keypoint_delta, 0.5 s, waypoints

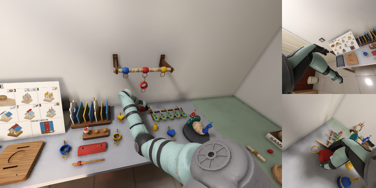R 49 547 580, 9 96 25, 99 -12 12, 39, tips 12 12 105, 18 64 106, 3 65 105. L -375 -34 33, 0 100 0, 66 0 -75, 81, tips 13 10 103, 18 -89 104, 3 -89 105. Base. Head -41 31. Camera 600, 4 58 81, 100 -7 0

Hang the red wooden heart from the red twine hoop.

R467493477592493504541463532t501512498i499492499m500498500 L500500500 E501500
